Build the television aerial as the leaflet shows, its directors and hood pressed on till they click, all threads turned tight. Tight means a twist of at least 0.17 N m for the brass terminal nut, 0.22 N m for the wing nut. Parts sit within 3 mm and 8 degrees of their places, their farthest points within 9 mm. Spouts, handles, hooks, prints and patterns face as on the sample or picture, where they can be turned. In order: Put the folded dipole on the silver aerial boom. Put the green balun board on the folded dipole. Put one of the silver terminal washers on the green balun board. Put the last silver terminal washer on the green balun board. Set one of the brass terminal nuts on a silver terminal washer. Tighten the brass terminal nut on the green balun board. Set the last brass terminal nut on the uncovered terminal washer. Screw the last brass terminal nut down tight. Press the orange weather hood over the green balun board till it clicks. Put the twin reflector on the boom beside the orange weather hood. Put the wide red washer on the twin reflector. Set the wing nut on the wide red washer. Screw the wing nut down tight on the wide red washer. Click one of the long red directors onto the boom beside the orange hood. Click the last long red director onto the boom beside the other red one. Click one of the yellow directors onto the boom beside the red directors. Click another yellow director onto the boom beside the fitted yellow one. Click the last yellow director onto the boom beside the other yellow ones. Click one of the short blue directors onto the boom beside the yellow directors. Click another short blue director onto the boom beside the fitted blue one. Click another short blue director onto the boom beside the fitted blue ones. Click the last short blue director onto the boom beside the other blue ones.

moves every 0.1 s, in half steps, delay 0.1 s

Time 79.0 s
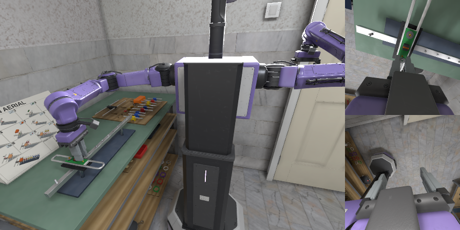C527 R673566476500600500596500473094e674542398 L409605372499600500513500599016e417554456

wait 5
L500502500
L498506499501498498500
L498510499
L500512500
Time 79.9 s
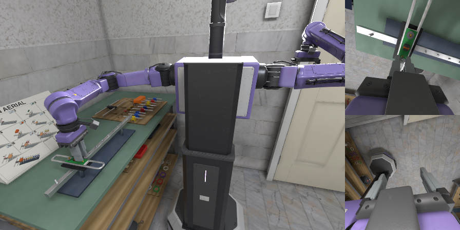C527 R673566476500600500596500473094e674542398 L409605372499600500513500599016e418554455

L500514500
L500514500
L499514502
L500514500
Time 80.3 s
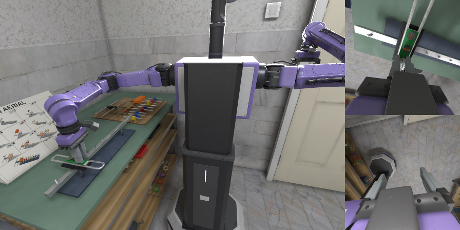C527 R673566476500600500596500473094e674542398 L409607372500600500512500599016e418554455

L500514500
L500516500
hold
L500508500
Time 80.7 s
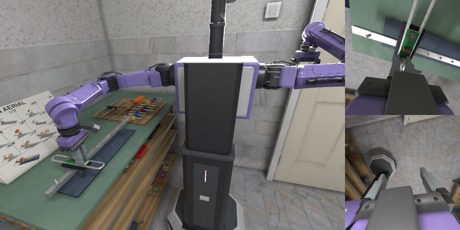C527 R673566476500600500596500473094e674542398 L409609372500600500512500599016e418555455

L500500500
hold
hold
hold
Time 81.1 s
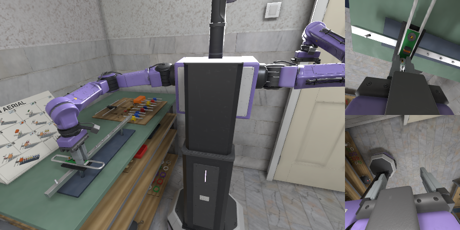C527 R673566476500600500596500473094e674542398 L409610372500600500512500599016e418555455

hold
hold
L500500500498500499512
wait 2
L500500500500500500500
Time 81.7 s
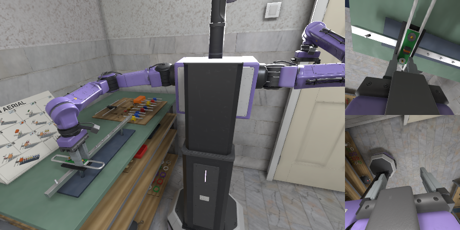C527 R673566476500600500596500473094e674542398 L409610372500600500512500599028e418555456

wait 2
L500482504
L500464515500500500510
L500452553500498500500
L503452596500496500500
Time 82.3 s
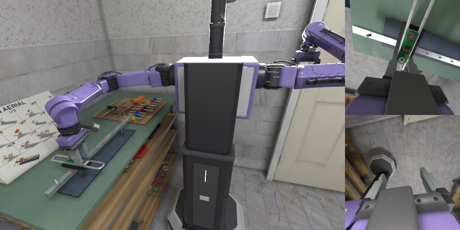C527 R673566476500600500596500473094e674542398 L409608372500600500513500599038e417554456

L505464640500492500500
L506478672500488500500
L508492688500484500500
L509502695503480499500
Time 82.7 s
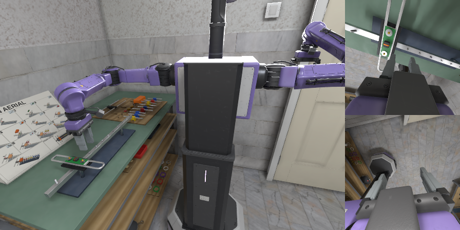C527 R673566476500600500596500473094e674542398 L409601390500600499509501600038e418550474

L508510697503478499500e584460678
L508516697503476499500
L508518697503476499500
L509520695501474498500
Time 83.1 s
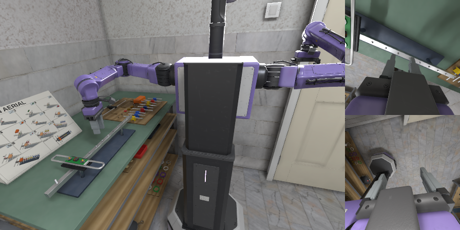C527 R673566476500600500596500473094e674542398 L409602419499600499498501600038e429544502

L509522695501474498500e648468624
L509524695501472498500e655474605
L508526697503472499500e658474587
L508528697502472501500e657474566
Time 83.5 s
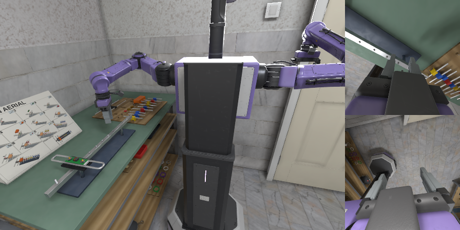C527 R673566476500600500596500473094e674542398 L410605449500600499485501599038e450539523

L508530697502472501500e648474547
L506530696502472501500e637478533
L506530696502472501500e619480518
L506530696502474501500e601486510
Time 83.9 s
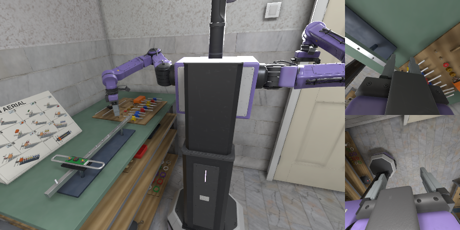C527 R673566476500600500596500473094e674542398 L411610479500600499470501595038e474536532

L508530697503474499500e585490505
L508530697503476499500e565498503
L508532697503478499500e548504502
L507532694502480501500e530510502
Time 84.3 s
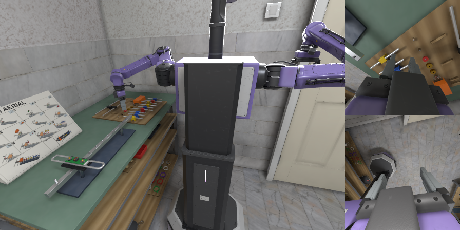C527 R673566476500600500596500473094e674542398 L412615509500600499457501590038e488534533

L506530682502482501500e516514503
L507526665502484501500e503518503
L504520631502488501500e497516503
L503512596e492514503
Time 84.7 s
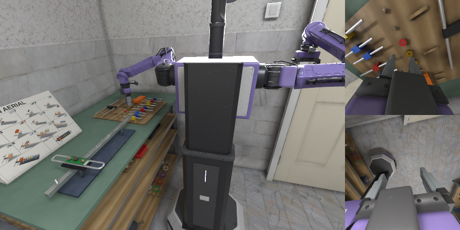C527 R673566476500600500596500473094e674542398 L412619537500600499448501585038e492536534

L501506557
L500502529
hold
hold
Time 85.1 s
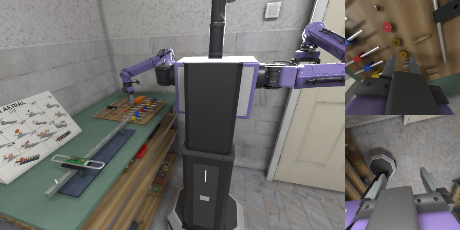C527 R673566476500600500596500473094e674542398 L413621549500600500445500584038e491538534

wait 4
L500500500
hold
hold
L500512500500498500500
L499524497
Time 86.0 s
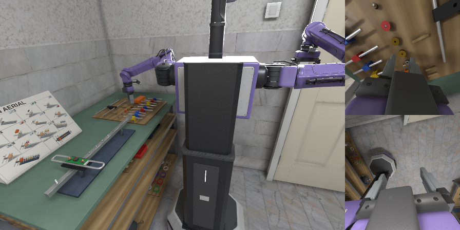C527 R673566476500600500596500473094e674542398 L413621550500600500445500584038e491538534

L499536497
L499542497
L500540500
L500534500
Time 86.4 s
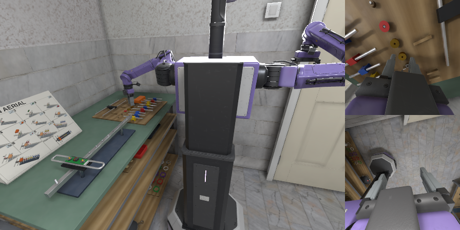C527 R673566476500600500596500473094e674542398 L413626549500600500444500583038e490540535

L500524500
L500514500
Le502510501
hold
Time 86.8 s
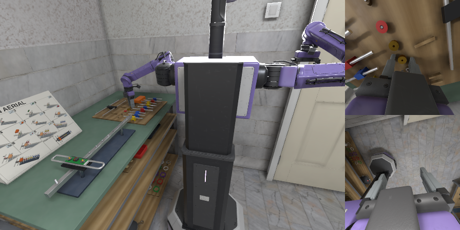C527 R673566476500600500596500473094e674542398 L413630549500600500445500583038e489542535

hold
L500500500
hold
L500500500498500499462
hold
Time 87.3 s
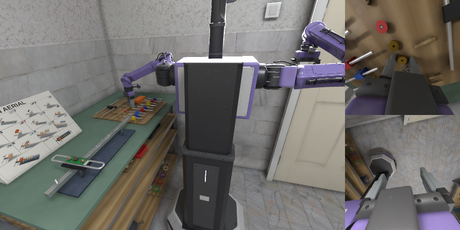C527 R673566476500600500596500473094e674542398 L413630549500600500445500583038e489543535

hold
hold
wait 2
L499482497
L499464488
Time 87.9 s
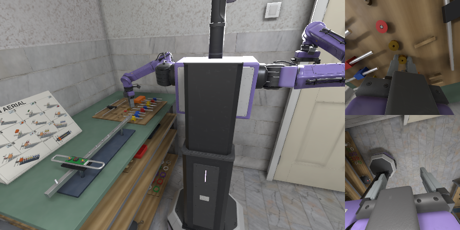C527 R673566476500600500596500473094e674542398 L413630549500600499445501583023e489543535

L495442458502496501500e509462495
L491430422502490501500e510456493
L487428378500476500500e506452492
L484432346501462498500e491454491
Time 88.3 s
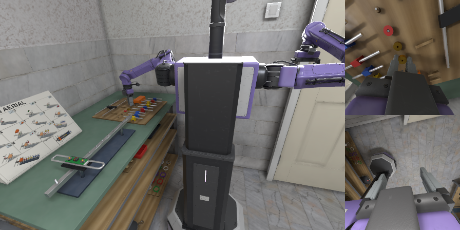C527 R673566476500600500596500473094e674542398 L412623545499600500443500582023e490539534

L480440324501450498500e475458491
L478448315500442500500e458466490
L478456310498434499500e448468490
L481460309498430499500e430476486
